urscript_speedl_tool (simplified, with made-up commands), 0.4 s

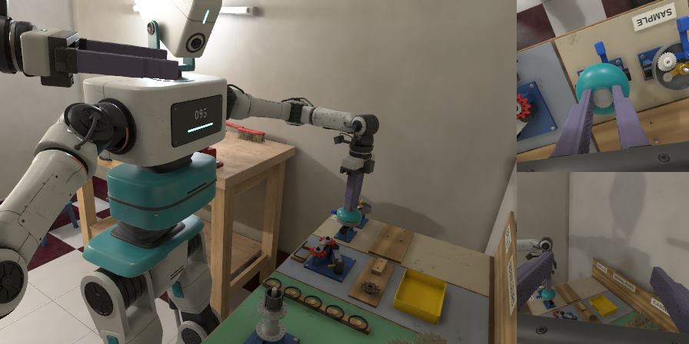R -138 40 541, 94 7 34, 34 6 -94, 128. L 323 470 997, 0 100 0, 68 0 73, 25. Base. Camera 580, 2 35 94, 100 -6 0

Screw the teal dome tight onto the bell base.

right: speedl(in_tool([0.000, 0.000, 0.000, 0.00, 0.00, 0.00]), a=5)
right: rq_move(0)
left: speedl(in_tool([0.001, -0.001, 0.000, -0.01, 0.00, 0.02]), a=5)
left: rq_move(176)
set_base([0.000, 0.000, 0.000])
